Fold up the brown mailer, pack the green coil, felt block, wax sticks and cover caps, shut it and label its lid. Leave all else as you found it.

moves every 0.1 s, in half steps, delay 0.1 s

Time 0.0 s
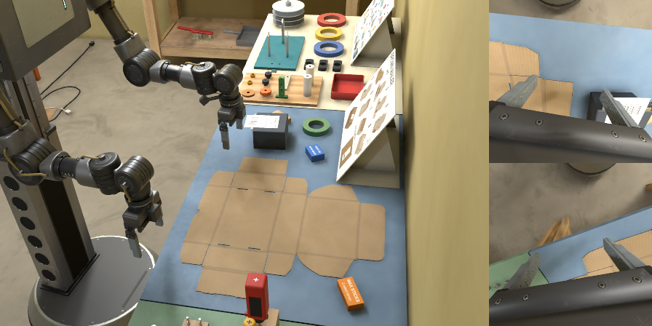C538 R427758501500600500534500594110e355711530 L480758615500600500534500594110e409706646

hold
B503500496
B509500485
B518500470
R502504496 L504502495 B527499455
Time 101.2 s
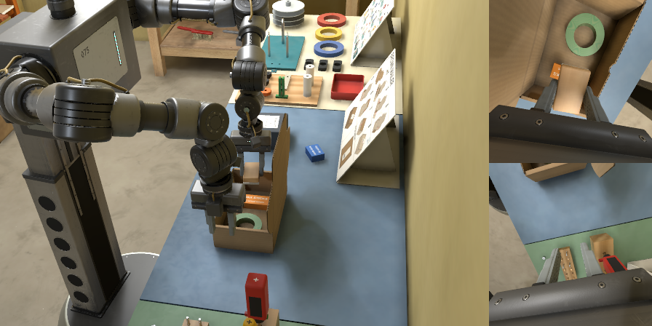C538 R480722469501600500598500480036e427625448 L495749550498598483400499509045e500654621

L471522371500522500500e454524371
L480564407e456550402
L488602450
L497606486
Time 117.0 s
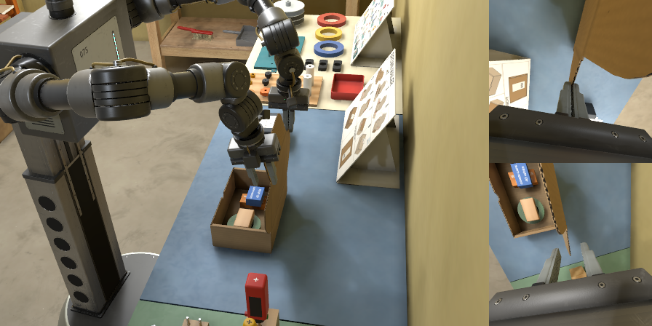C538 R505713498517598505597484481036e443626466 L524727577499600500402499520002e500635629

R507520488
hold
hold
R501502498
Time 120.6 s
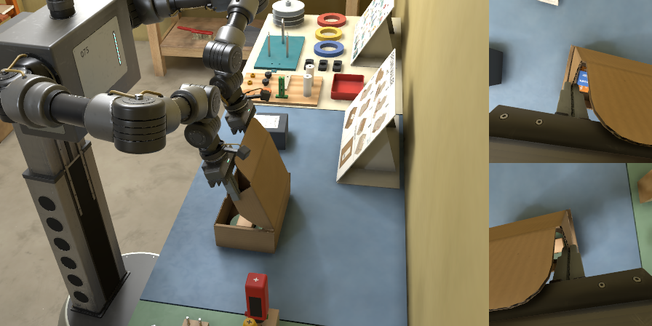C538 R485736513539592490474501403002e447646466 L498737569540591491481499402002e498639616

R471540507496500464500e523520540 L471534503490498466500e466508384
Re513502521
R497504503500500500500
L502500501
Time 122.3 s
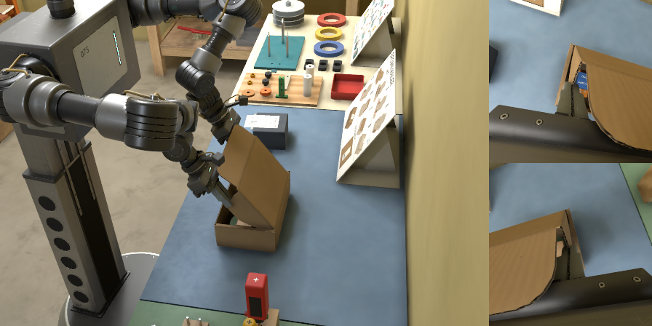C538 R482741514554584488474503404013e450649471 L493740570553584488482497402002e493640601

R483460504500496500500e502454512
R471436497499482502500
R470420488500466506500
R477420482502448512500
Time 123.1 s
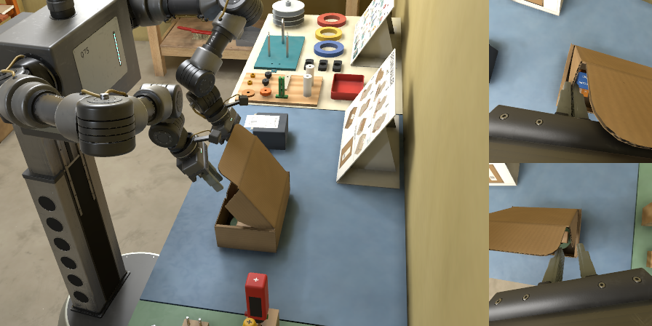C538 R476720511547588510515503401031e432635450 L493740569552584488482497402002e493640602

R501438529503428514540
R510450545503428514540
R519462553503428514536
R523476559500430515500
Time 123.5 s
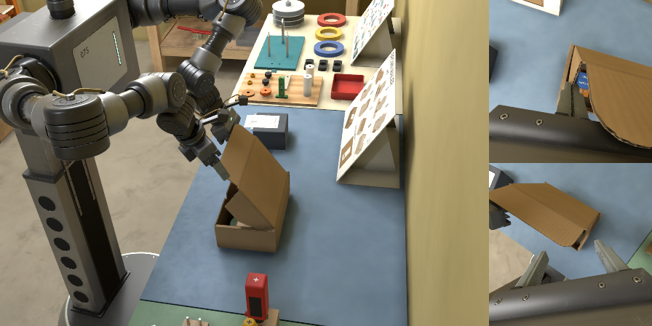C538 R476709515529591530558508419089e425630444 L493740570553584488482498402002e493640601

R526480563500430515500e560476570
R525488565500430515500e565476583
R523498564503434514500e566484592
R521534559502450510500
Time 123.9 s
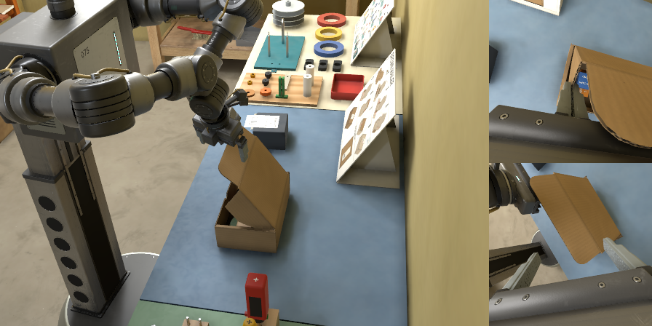C538 R481705527503592538588516454110e436626457 L493740570552584488482498402002e493640601

R518570551502468505500
R512594535499484502500
R504594521
R496568509500500500500
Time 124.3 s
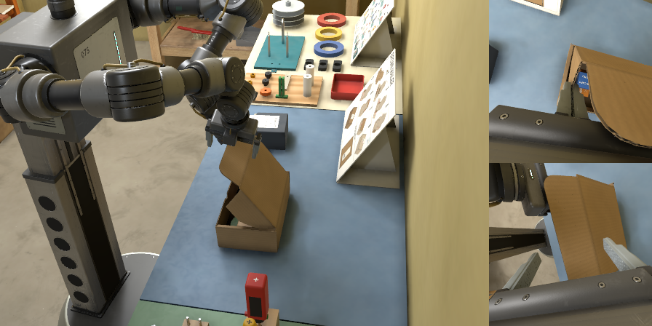C538 R485718537488592537596521479110e448634472 L493740570552584488482498402002e493640601

R490538504 L501500498499500497518
R490514502 L506500500
L510496502498500495500
L500480504e489470485
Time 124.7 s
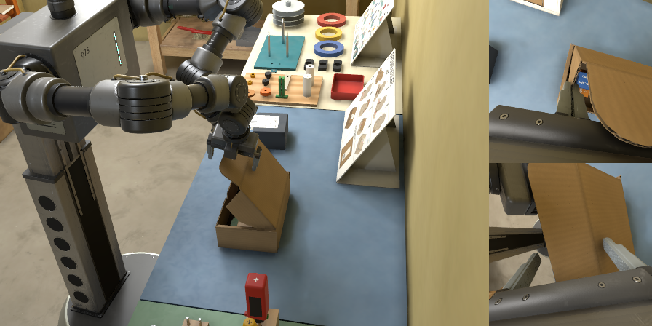C538 R483725538488592538595521479110e449638471 L493740570553584488482498402002e493640602

L488462513499500497540e481442479
L495456550496502505540e503436545
L514466588494504515540e537456647
L551482597491504522531e551482733
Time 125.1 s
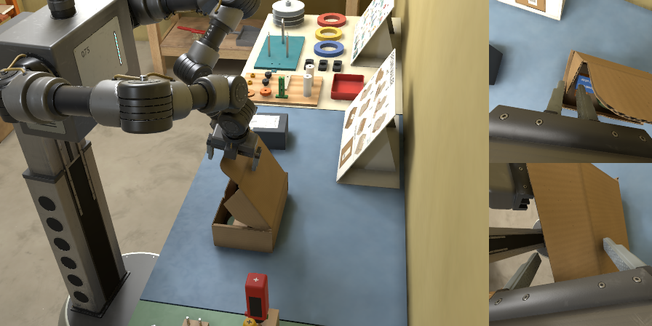C538 R483725538488592538595521479110e449638471 L493735573553584487481496402029e492632602

L581496577489506528500e533508760
R493508506 L603510534485508531500e513542726
R479516504 L614518491484510533500
R467524501 L611528451484510533500
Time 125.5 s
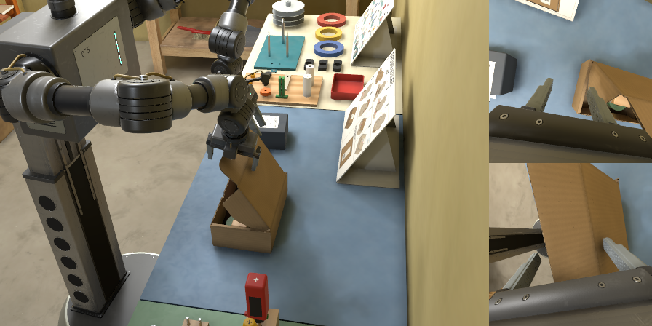C538 R483725539488592537595521478110e448638470 L509734587535591478479485403060e499635651

R465528501 L603534430485510531500
R469530502 L580538410485510531500
R472532506 L554540395485510531500
R474532506 L520542383484508533500
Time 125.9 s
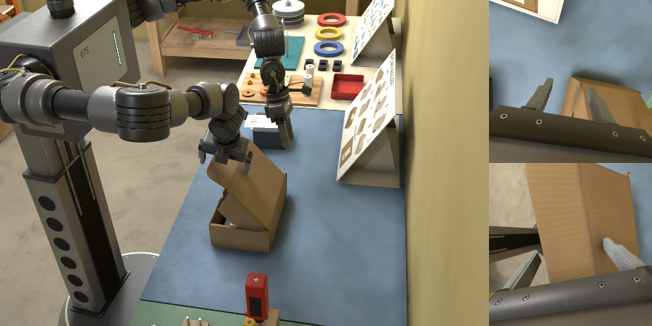C538 R476731540489592538596520479110e448642469 L527741573514594468477472407060e501646644

R476532505 L493542376485508531500e503560393
R483522504 L476542375487508525500e496556390
R491512501 L471544377491506518500e487556389
L467556385e480562392
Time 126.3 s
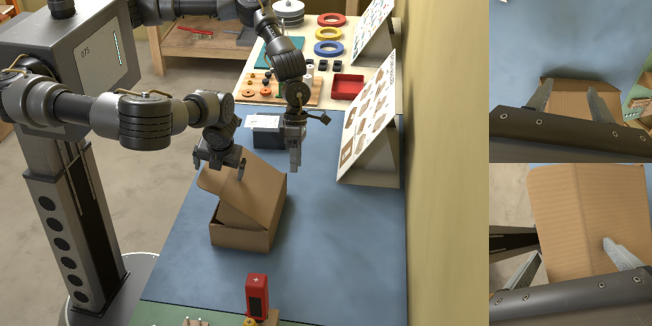C538 R473735541489592538596521479110e448645468 L526748553495592461479461410060e501654629

L468570400498500504500e470564399
L470568431
L476554464
L486534492
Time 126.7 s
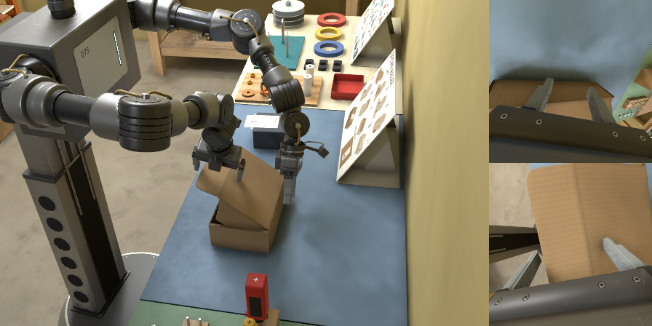C538 R473736541489592538596520479110e448645468 L520760534490591459480458412060e497666609

L491520501
hold
hold
hold
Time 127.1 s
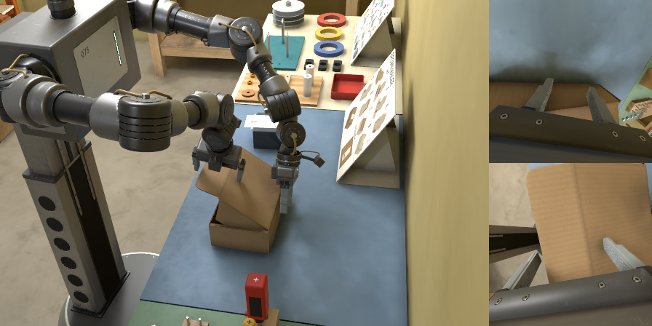C538 R473736541489592538595521478110e448645468 L518764533491591459480458412060e496669608

hold
hold
L501500503
hold
hold
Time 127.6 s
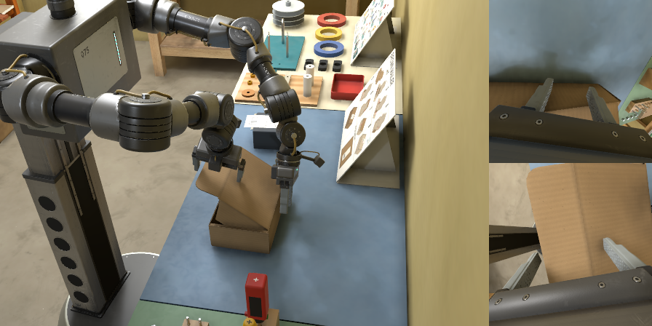C538 R473736541489592538595521479110e448645468 L519764533491591459480458412060e496669608

hold
R498516499500502500500 L486500498500502500500
R496528498 L475500498
R502532496 L477500497498502499500
R510522496500502500500
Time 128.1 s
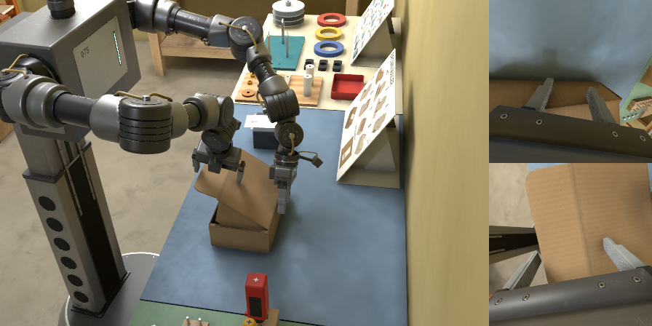C538 R472739541489592538595520478110e448648468 L515764533490591459479458412060e496669609

R517518496500502496500
R514514497498502488500
R515516495495502481500
R517514496494502474500 L494502500501500503500
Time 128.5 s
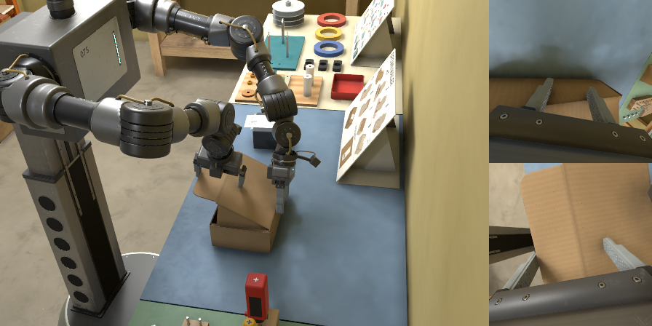C538 R473741540493593537596516478110e448649467 L516764533491590458478457412060e496669610

R521514496491502468500
R526514494492502466500
R531518493492502466500
R536522491492502466500
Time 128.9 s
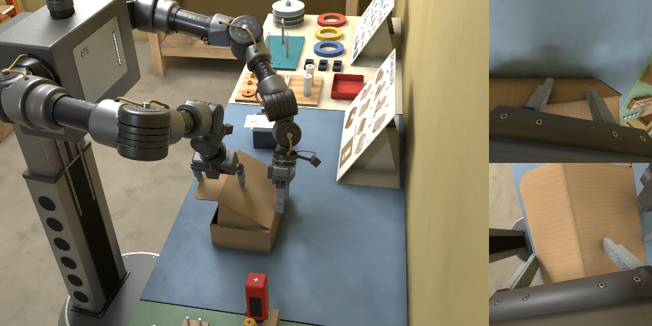C538 R475743540509594533597499478110e447650466 L516764533491591458478457412060e496669610

R543530490492502466500e503520503 L492504499
R550536488493502471500
R557540487496502483500
R562538487500500494500
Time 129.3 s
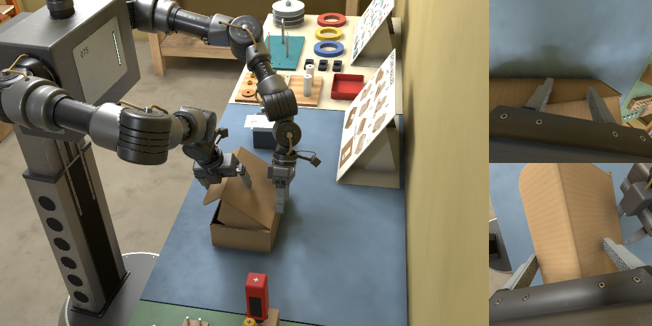C538 R481747538529591528595477478110e447653466 L516764533491591458478458412060e496669609

R545528490514498497500
R523514497528494494500
R513508499542490492500
R512504496550488490500
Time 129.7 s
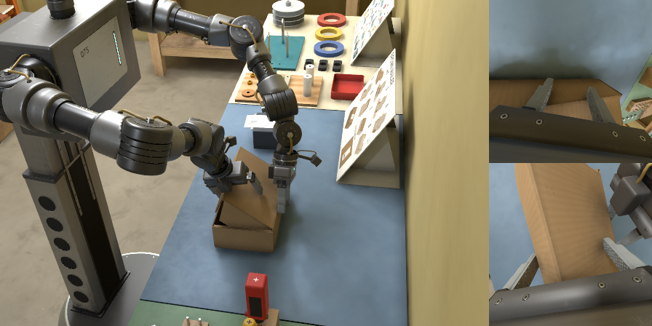C538 R488752537532589533594474478110e445658464 L517764533492591458480458412060e496669610

R512502498552486489500
R500500500547488487465
R476492510521494481500
R451488519495502474500
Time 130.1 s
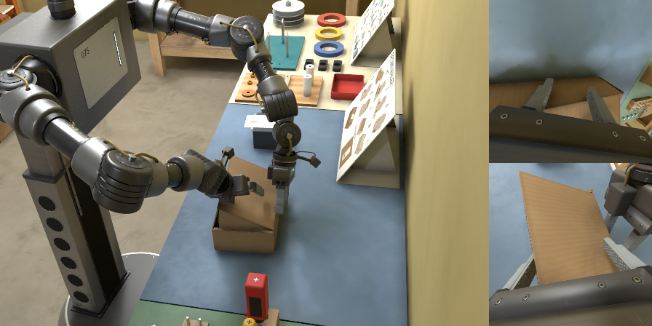C538 R488752537534574558594475478108e434669451 L516764532491591458479457412060e496669610

R431484530481506473500e492506494
R430490527476508475500
R450510521479508483500
R475536509482508491500
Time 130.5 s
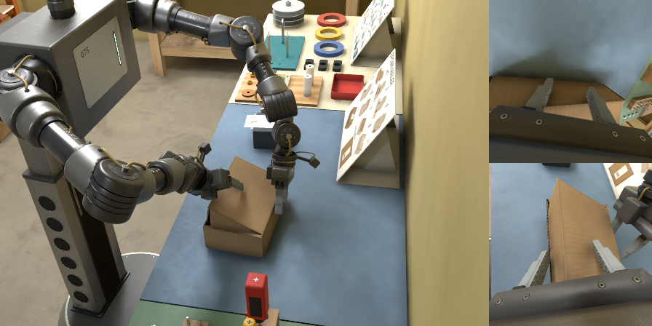C538 R478750541547572551588458479075e432671449 L515764532490591459479458412060e496669609

R488554504486508497500
R490558502487506499500
R493550501491504501500
R496538500
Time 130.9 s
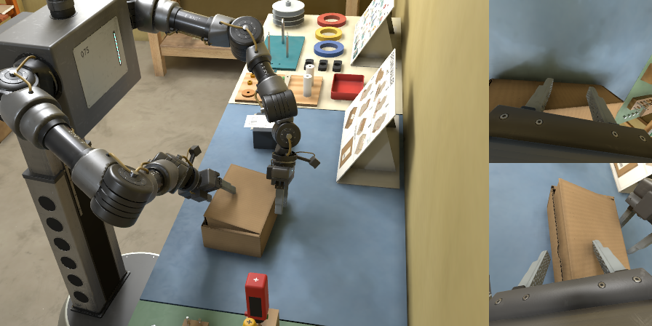C538 R474759542553575540585451479075e433680454 L515765532490591459479458412060e496669609

R497522501
R497504501499500502500 L501496503500500500460
R501468503495502511500 L511478515500500500460
R504438500492506520500e561400536 L520456530501500498460
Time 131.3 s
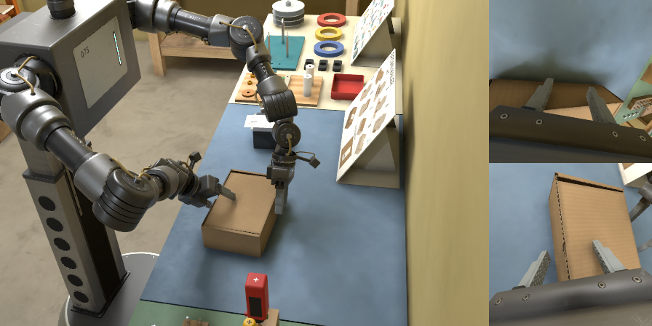C538 R473762542552576538585452480075e435680455 L515764533490591459479458412055e497668610

R514436482487514525500e566380540 L526442543508500497460
R516458461486520529460 L521444550517500496467
R520474446486522529460 L506454554523500497500
R521478437488522530460 L490464556526500495500
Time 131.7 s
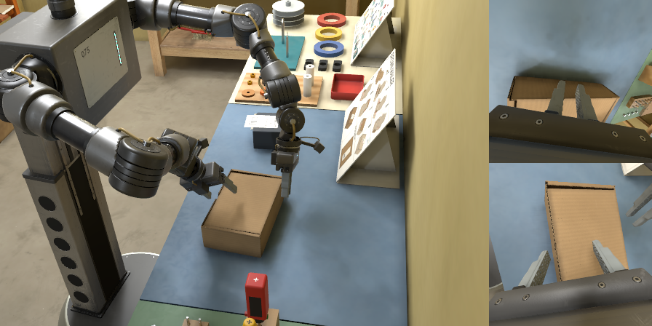C538 R475752538542586528590465475071e444661462 L520754541492593465478464409009e499657615

R521484439488522530460 L472482562526500495500
R522490442485524531460 L461494564526500495500
R525496445485522531465 L455504566524500495500
R525502445486522529500 L454504563524502495500e499472502
